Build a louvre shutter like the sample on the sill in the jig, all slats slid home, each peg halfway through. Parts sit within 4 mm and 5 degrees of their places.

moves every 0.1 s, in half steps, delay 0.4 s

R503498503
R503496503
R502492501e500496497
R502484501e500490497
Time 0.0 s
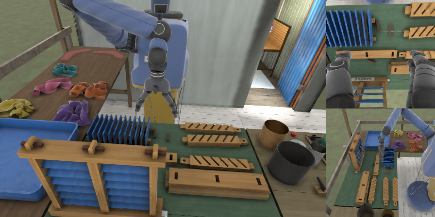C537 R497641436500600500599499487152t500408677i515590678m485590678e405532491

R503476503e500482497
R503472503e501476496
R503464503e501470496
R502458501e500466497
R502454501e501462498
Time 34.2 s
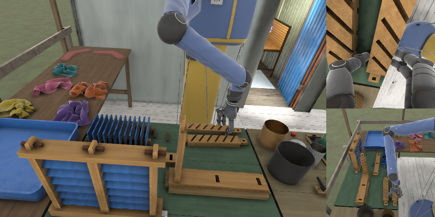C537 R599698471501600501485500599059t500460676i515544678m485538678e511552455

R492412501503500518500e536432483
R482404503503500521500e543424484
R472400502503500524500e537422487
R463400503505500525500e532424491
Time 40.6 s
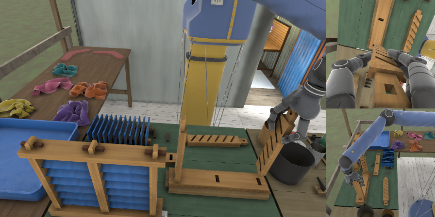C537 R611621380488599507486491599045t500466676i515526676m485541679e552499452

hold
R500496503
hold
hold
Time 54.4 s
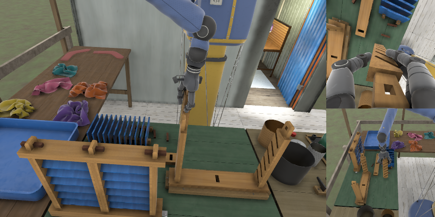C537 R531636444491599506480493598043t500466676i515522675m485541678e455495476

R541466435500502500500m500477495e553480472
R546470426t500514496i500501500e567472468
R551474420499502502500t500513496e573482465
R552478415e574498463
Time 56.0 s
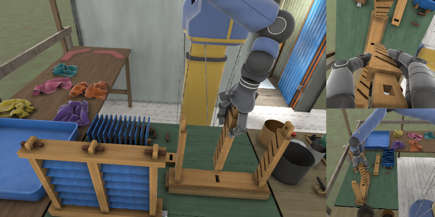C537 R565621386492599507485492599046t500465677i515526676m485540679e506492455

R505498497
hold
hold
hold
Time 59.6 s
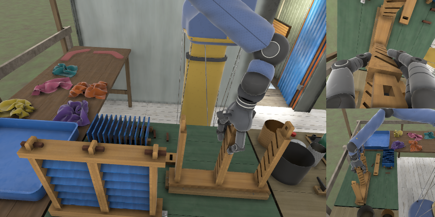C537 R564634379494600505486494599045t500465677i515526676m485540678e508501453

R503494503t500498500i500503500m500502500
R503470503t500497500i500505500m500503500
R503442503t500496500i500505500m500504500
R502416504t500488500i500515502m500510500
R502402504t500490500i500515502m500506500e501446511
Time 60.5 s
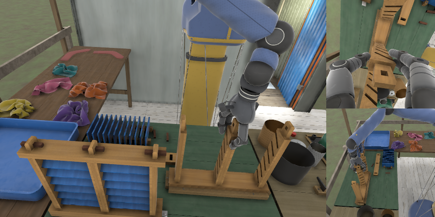C537 R564623379494600505486494599058t500459677i515532676m485546679e507495454

R462488544499524502500t500512500i500488500m500489500
R449530559497534503500t500512500m500488500
R442552567497538503500t500512500i500488500m500488500
R444554565497538503500t500512500i500488500m500488500e426534518
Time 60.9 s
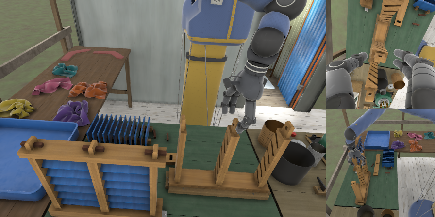C537 R563603380494600504489495599072t500452677i515545678m485548679e504482458

R447554565496536502500t500512500i500488500m500487500e431534519
R449552565496536502500t500512500i500488500m500488500
R447550565496538502500t500505500i500495500m500488500
R444552565497538503500t500505500i500495500m500494500
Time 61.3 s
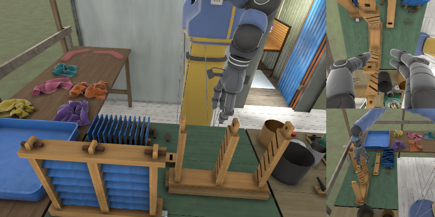C537 R553607391494600503512498599049t500464677i515534678m485536678e488484462

R444554565497536503500t500501500i500499500m500499500
R445552564497536503500t500507498i500495498m500497498
R444552565497538503500t500503500i500498500m500498500e441536531
R444552565496538502500t500505498i500496499m500495499e442536534
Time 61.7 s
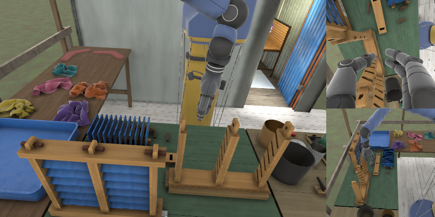C537 R540619405493600502539501592022t500477677i515521678m485522678e471491468

R447552565496536502500t500508497i500493498m500492498e443538535
R447552565496536502500t500499500i500500501m500500501
R445552564496538505500t500497502i500502501m500502501
R444552565497538503500
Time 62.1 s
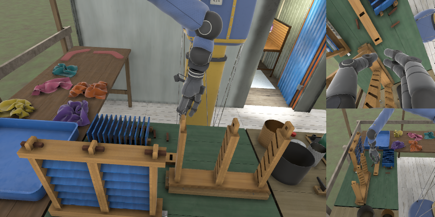C537 R527631418491600501563504577014t500482676i515518677m485518677e457499474

R445552564496536502500
R445554566495536503500
R447552565495536503500e455534543
R445552564496538502500
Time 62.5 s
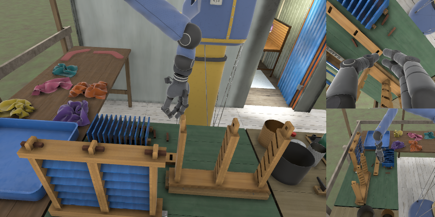C537 R514643432490599500582508556010t500483675i515516678m485516678e444507482

R445550564496538502500
R447552565497536503500
R454552556497532503500
R462554547496526502500e468546543
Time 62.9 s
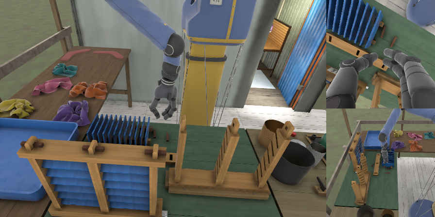C537 R502655445488599500594511531014t500481677i515518678m485517678e433515492

R475550532496516502500e476556537
R489542519499508502500
R496524507500504500500
R500506503
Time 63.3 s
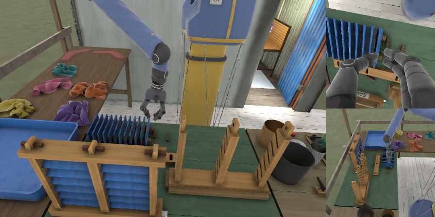C537 R490667458487599501599513504014t500481677i515518678m485517678e424523502

hold
hold
hold
hold
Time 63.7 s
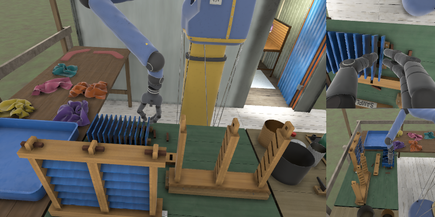C537 R486676462486599501599514495014t500481677i515518678m485517678e421531506

R503496500
hold
R503496500
hold
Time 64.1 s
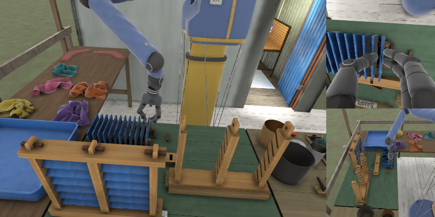C537 R486676462487599501599513495014t500481677i515518678m485517678e421531506

hold
hold
R503510503
R506522502499502502500
R507524504
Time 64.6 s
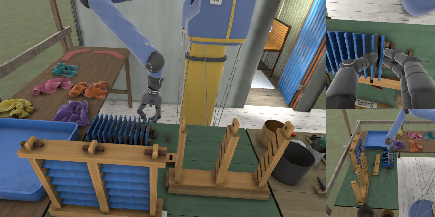C537 R486676462487599501599513495014t500481677i515518678m485517678e421531506

R506518502
R500514503
R499510504
R500504503
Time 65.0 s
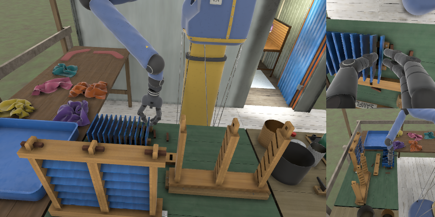C537 R486680462486599501599514495014t500481677i515518678m485517678e422533505

hold
Rt500503500i500496500m500496500
Rt500504500i500495500m500495500
Rt500504500m500495500
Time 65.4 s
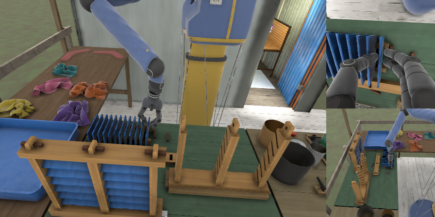C537 R486683462486599501599514495012t500483676i515518678m485517678e422535505

R502498501t500501500i500495500m500494500
Rt500503499i500497499m500497499
Rt500511495i500492496m500491496
Rt500520491i500487494m500486493
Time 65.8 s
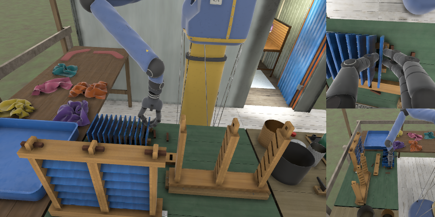C537 R486683462486599501599514495007t500485676i515515678m485514678e422535505

Rt500522489i500485493m500484492
R503492503m500484493
R503474503i500484494m500483493
R503450503i500484493
R510426501e493460505
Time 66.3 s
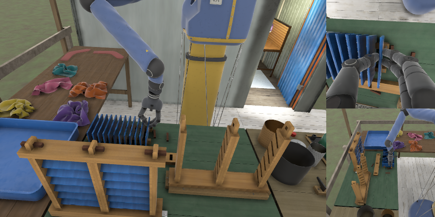C537 R486683462486599501599514495003t500487676i515512677m485512678e422535505

R521414500499498502500
R542420488496488507500
R559440477494480510500
R571466466490474512500
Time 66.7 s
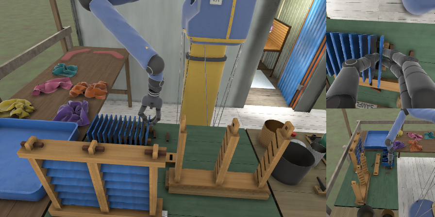C537 R486678462486599500599514495002t500487676i515512678m485512678e421533506

R573488465487468515500e561498426
R571498466487468515500e568500424
R574498466487468515500
R571496466485468514500
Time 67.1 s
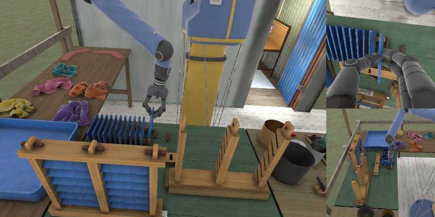C537 R494663460483598495599517502002t500488676i515512677m485512678e424525501

R571496466485468514500
R570498468485468514500
R571500466485468514500e578508446
R571500466485468514500
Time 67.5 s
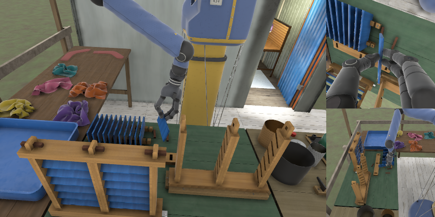C537 R509662451476595481593528523002t500488676i515512677m485512678e440525485

R571498466485468514500
R569498469485468514500
R568496467485468514500
R568498467485468514500e571508466
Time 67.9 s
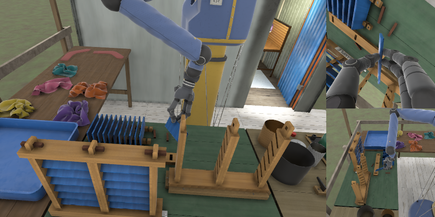C537 R524662443473590465582540540002t500488676i515512677m485512678e457526472

R568498467485468514500e570506471
R571498466485468514500e564512478
R570496465485468514500e555510482
R568500467485468514500e550510485
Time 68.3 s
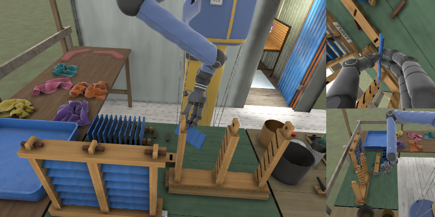C537 R539662435474583450566553554002t500488676i515512677m485512678e474529463

R567500468485468514500e543508487
R568496467485468514500e531510492
R569502469487468512500e502526501
R567500465485468511500e485524508
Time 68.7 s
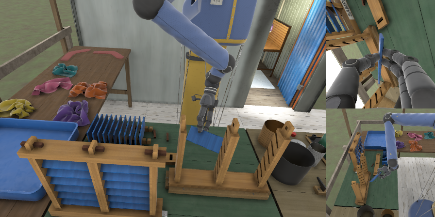C537 R554662427480574436546565561002t500488676i515512677m485512678e490530456

R564502466485468511500e507490498
R554504465488472511500e525464490
R545508463491478508500e529458488
R530514465495484503500e519464493
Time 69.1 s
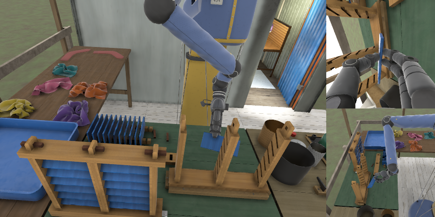C537 R569662419488566426523575562002t500488676i515512677m485512678e498534454

R517514468497490500500t500519491m500482492e515472495
R506508481e511478496
hold
hold
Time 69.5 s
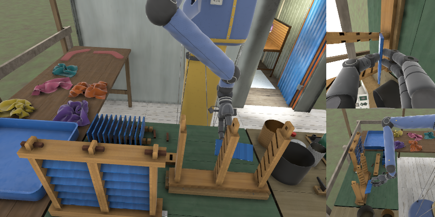C537 R581664410498558419505581558002t500488676i515512677m485512678e501534454

hold
hold
hold
hold
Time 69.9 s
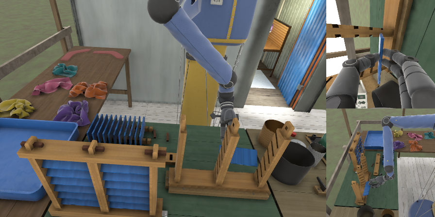C537 R583666405501557418502582557002t500488676i515512677m485512678e502532453

hold
hold
R503500500501496498500e505480497
R501502496502494494500e508464497
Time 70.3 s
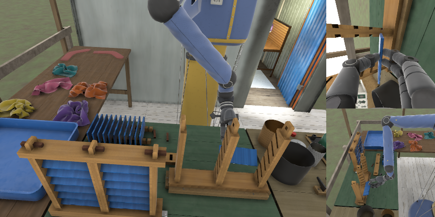C537 R583666405501557418502582557002t500488676i515512677m485512678e502531453

R501500493504492493500e507456495
R502500494507492492500e500462497
R501500496504494495500e490482499
R498502493e485502503
R498504493e483512504
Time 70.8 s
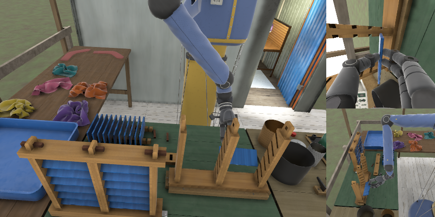C537 R583667405505558419503581558002t500488676i515512677m485512678e503528453

R498504493e483514504
R498504490e480516504
R501506490e483518504
R506508484500502500500e488532508
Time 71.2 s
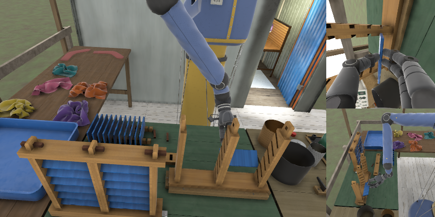C537 R583668403509560420503580560002t500488676i515512677m485512678e501525453

R507514477500506503500e485548508
R505520467499506504500t500520490m500484493e488558511
R505530454499504504500e489556509
R504528456m500487495e487552512
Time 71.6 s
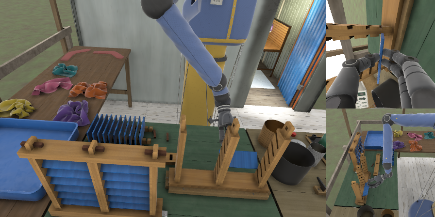C537 R582669402509560421503579561002t500488676i515512677m485511678e496529455

R505524457e492540509
R506518466m500487494e498530506
R505516467e503520503
R502512470
